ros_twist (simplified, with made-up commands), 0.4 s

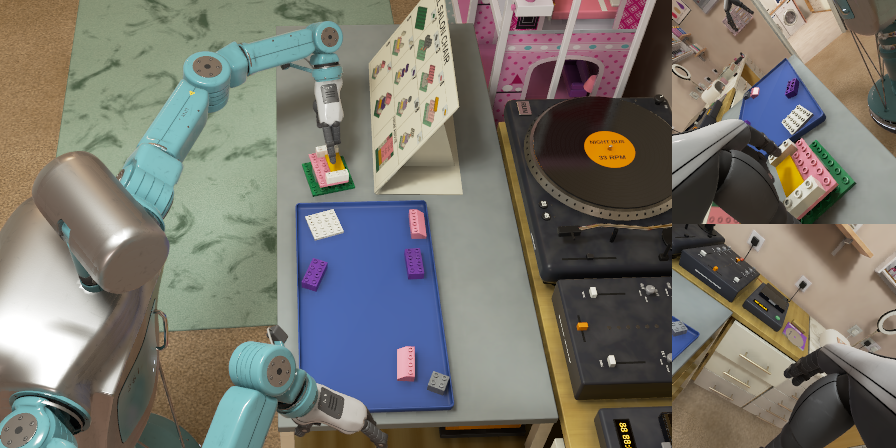R 533 -131 250, 0 0 -100, 100 0 0, 96, tips 15 -12 123, 21 106 124, 4 106 125. L 370 632 73, 1 -5 -100, -42 91 -5, 70, tips 15 11 123, 16 -105 124, 6 -43 78. Base. Camera 614 -725 1500, -10 62 -78, 98 18 2

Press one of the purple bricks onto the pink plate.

right_twist: {linear: {x: 0.000, y: 0.000, z: 0.000}, angular: {x: 0.00, y: 0.00, z: 0.00}}
right_gripper: {position: 0.096}
right_thumb: {thumb_x: 0.000, thumb_y: 0.000, thumb_z: 0.000}
right_index: {index_x: 0.000, index_y: 0.000, index_z: 0.000}
right_middle: {middle_x: 0.000, middle_y: 0.000, middle_z: 0.000}
left_twist: {linear: {x: 0.007, y: -0.007, z: 0.008}, angular: {x: 0.00, y: 0.00, z: 0.00}}
left_gripper: {position: 0.056}
left_thumb: {thumb_x: -0.001, thumb_y: -0.025, thumb_z: 0.003}
left_index: {index_x: -0.003, index_y: 0.037, index_z: -0.002}
left_middle: {middle_x: -0.001, middle_y: -0.001, middle_z: -0.006}
cmd_vel: {linear: {x: 0.000, y: 0.000}, angular: {z: 0.000}}
